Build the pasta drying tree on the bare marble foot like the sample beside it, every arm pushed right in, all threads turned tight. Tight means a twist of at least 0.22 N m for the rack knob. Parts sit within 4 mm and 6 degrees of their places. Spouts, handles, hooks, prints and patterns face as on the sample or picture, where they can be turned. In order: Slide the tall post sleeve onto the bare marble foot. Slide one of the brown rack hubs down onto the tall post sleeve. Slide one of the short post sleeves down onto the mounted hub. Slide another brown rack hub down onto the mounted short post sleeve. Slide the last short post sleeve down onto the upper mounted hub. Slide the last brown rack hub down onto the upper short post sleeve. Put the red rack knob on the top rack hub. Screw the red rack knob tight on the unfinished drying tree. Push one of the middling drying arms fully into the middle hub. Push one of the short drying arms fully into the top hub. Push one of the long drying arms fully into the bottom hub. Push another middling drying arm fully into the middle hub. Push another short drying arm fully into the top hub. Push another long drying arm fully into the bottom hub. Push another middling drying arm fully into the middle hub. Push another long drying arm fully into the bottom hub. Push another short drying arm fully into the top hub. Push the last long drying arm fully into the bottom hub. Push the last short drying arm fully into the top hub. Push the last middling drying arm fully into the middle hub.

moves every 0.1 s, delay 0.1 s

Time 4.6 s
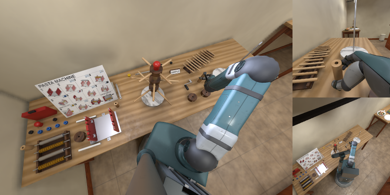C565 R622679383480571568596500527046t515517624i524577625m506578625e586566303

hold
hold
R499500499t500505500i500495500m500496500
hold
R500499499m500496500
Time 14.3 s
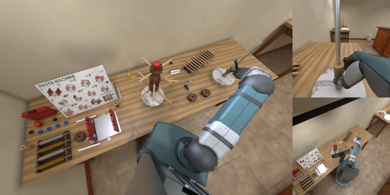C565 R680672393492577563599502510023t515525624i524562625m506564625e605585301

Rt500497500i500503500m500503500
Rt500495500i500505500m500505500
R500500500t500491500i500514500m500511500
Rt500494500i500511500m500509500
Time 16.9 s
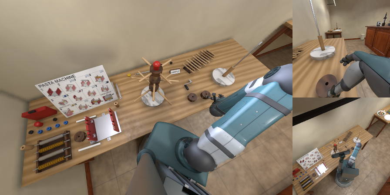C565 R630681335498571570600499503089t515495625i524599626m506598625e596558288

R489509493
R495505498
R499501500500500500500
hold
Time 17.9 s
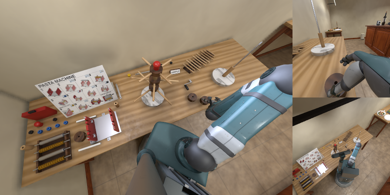C565 R626684331498571570600500503089t515495625i524599626m506598625e597561290

R500478500e500479500
R500474500e498475498
R500474500e498474497
R500477500e499477499
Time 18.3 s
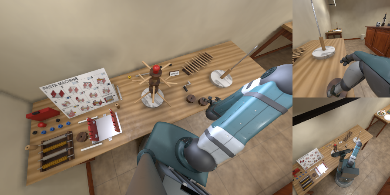C565 R626683331498571571600500503089t515495625i524599626m506598625e597560290

R500479500e500479500
R500481500e501480501
R500480500e501480501
R500481500e501481501
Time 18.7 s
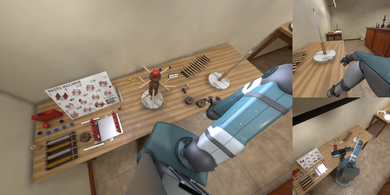C565 R626683331498571570600500503089t515495625i524599626m506598625e596559289

R500485500e503485503
R500492500e503492503
R500498500
hold
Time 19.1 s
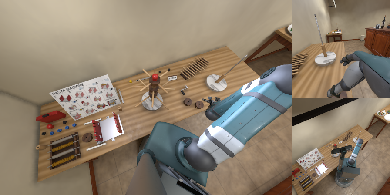C565 R626684331498571570600500503089t515495625i524599626m506598625e598561290

hold
hold
R499504497
R497510493
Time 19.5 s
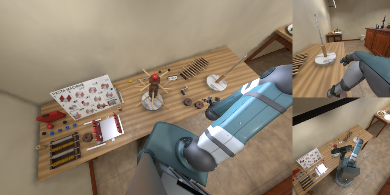C565 R626684331498571570600500503089t515495625i524599626m506598625e598561290

R495519487500501500500
R493526481500502500500
R490532476500503500500
R488534474500503500500
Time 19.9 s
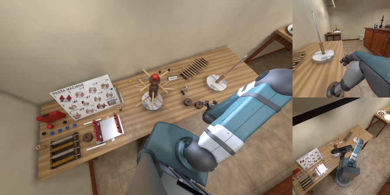C565 R623692326499571570600500501089t515495625i524599626m506598625e602570293

R489532476500503500500
R492528480501503500500
R496520488
R498512495
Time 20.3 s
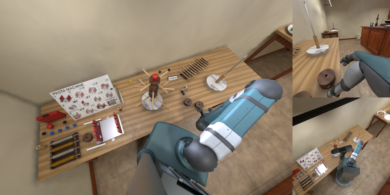C565 R619706316502571571600500497089t515495625i524599626m506598625e610588296

hold
R500501500
hold
hold
R502501508500499501500
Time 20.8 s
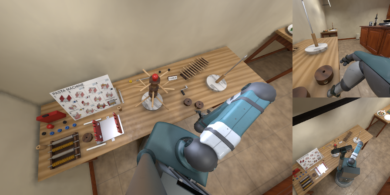C565 R618710315503570571600500496089t515495625i524599626m506598625e611592297

R505504516500498501500
R506507523500496500500
R505510527499495500500
R504513528499495500500
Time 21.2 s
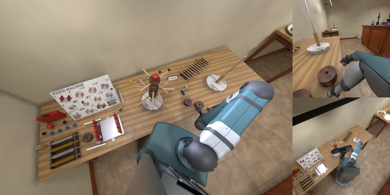C565 R620711321500570571600500500089t515495625i524599626m506598625e609592299

R503515525500496500500
R502513518500497500500
R501508511
R500504504
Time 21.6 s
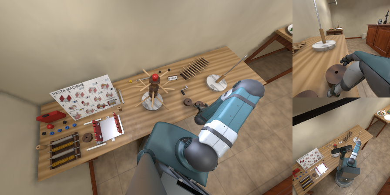C565 R621717331496571570600500506089t515495625i524599626m506598625e606596302

R500501501500500500500
R500500500
hold
Rt500504500i500496500m500495500
hold
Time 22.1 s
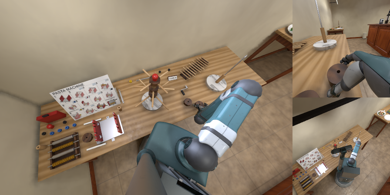C565 R621718333495571570600500506088t515495625i524599626m506598625e606597303

Rt500504500m500495500
Rt500503500i500497500m500495500
Rt500504500i500497500m500495500
Ri500496500m500495500
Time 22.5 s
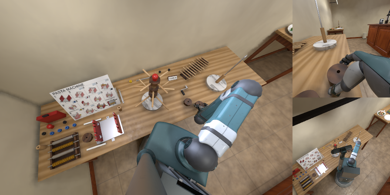C565 R621718333495571570600500506078t515500625i524594626m506592625e606597303

Rt500503500i500497500m500495500
Rt500503500i500497500m500495500
Rt500503500i500497500m500495500
Rt500498500i500496500m500501500
Rm500501500
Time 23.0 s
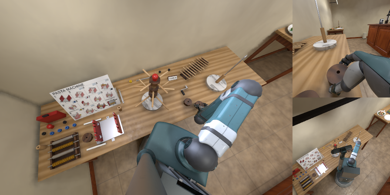C565 R621718333495571570600500506069t515503625i524589626m506586625e606597303

Ri500496500
Ri500496500
Rt500499500i500496500
Ri500496500
Ri500496500
R500499500i500500499m500499500
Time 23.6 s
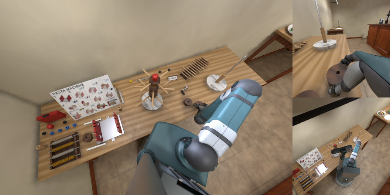C565 R621718333495571570600500506070t515501625i524583626m506587625e606597303

R500493500t500507501i499498500m500496500
R502485502t501513500i499496499m500494499
R507473507t501517500i499493500m500493499
R513463514t501513500m500494499
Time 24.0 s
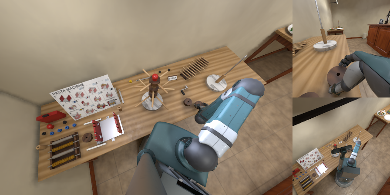C565 R622715333495571570600500506064t515504625i523581625m506585625e606593303

R518458520t500513498i500491499m500491499
R521457523t500512498i500490499m500489499
R523457525t499503499i501496500m500497501
R524457526t499501500i501498501m500497501
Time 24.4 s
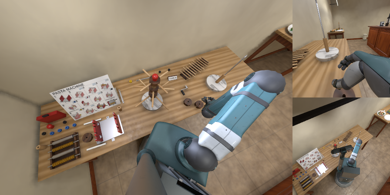C565 R629698341495571570600500506036t516522624i523571624m506575624e601574298

R524457526t499500501i501498501m500497501
R523457525500500499500
R523456524t500503500i500495500m500496500
R523455523t500504500i500495500m500496500
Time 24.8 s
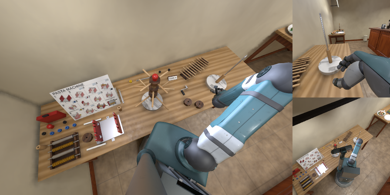C565 R640679352495571570600500507031t515523624i524567625m506570625e595560291

R522454522t500505500i500495500m500496500
R521454521i500495500m500496500
R521454521t500504500i500495500m500496500
R521453521t500504500i500495500m500496500
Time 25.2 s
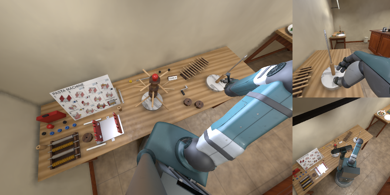C565 R650659362496571570600500506021t515528624i524562625m506566625e590551285

R521454521t500504500i500495500m500496500
R522454521501501500500t500504500i500494500m500496500
R524456523t500504500i500494500m500496500
R525459526t500504500i499494500m500496500
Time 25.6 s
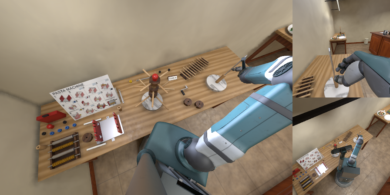C565 R659638372496571571600500506012t515532624i524556626m506561625e586546282

R528464529t500504500m500496500
R530470531t500504500m500496500
R529480530500500500500t500504500m500496500
R525490527t500504500m500495500
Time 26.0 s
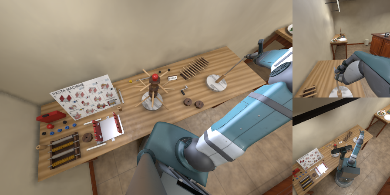C565 R671622384496571571600500506002t515537624i524550626m506556625e590550285

R517498519t500505500m500495500
R509503510t500502500m501500500
R504503503t500508497i499496498m500497498
R501501500t501513495i499494497m500495497
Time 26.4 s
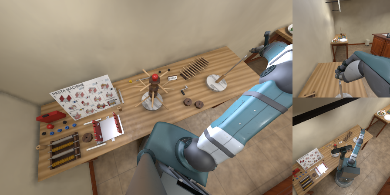C565 R679620393496571570600500506000t515540625i524551626m506552625e595559290

Rt502516494i498492497m499493497
Rt501507498i499496499m500497499
R500500499t500501499i499498499m500500501
R498500494t500501500i499498499m500501500
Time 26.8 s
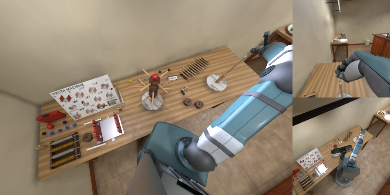C565 R679620393496571571600500506000t515543624i524550626m506551624e595559290

R495502487500501500500m500500499
R489511480i500501500
R483524475t501503499i501504501m500500501
R479533472t500491501i503513503m500511503
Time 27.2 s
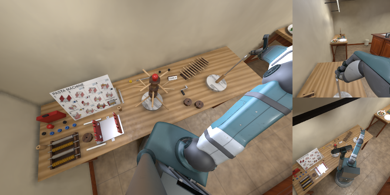C565 R677623388497570571600500505000t514541625i523548625m506551624e593555288

R476538471t500470502i505535504m502531504
R475539470t500457500i503543502m500543500
R475539470500501501500t500462499i501537500
R475538469t501478498i498522497m499521497
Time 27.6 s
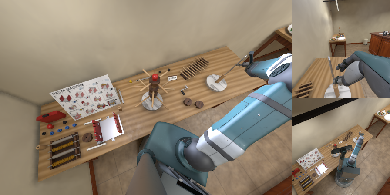C565 R667638375497571571600499504043t514518627i527573629m508577628e590550284

R475537468i497511497
R475536467499500500500i498509497
R475536467499501500500i499508497
R475537467i500507497
